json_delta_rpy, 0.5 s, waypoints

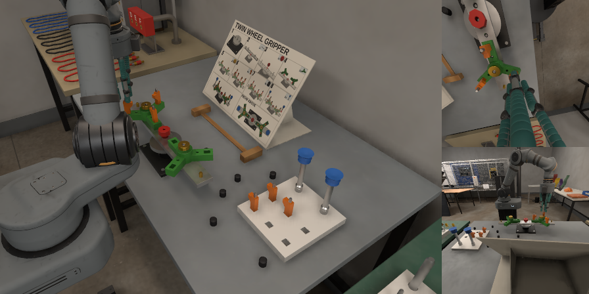R 362 385 1010, 1 1 -100, -87 -49 -1, 26. Base. Camera 108 -520 1523, 43 65 -63, 83 -56 0

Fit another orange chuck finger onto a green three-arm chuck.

{"arm": {"position": {"x": 32.5, "y": -92.8, "z": 33.2}, "rotation": {"roll": -0.3, "pitch": 0.2, "yaw": 0.0}, "grip": 0.25}, "base": {"forward": 0.0, "left": 0.1, "turn_left": 0.0}}
